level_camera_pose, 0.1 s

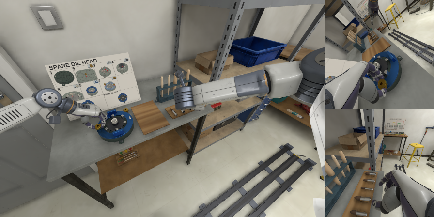R 135 412 476, -18 82 55, 95 0 30, 28, tips 15 17 124, 15 77 125, 6 44 74, -10 40 66, -21 39 59. L -313 471 382, 0 100 0, -89 0 -46, 22, tips 15 -25 124, 24 -63 125, 6 -62 125, -10 -43 56, -22 -42 51. Base. Head 0 43. Camera 1380, 0 68 73, 100 0 0
R534603369482582555595500530028t500500500i500500500m500500500r500500500l500500500 L422618346500600500411500454022t500500500i500500500m500500500r500500500l500500500 B500500500 E500500

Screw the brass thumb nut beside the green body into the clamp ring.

L422618346500600500410500457008t501487497i499508498m500505498l501500500 E499500
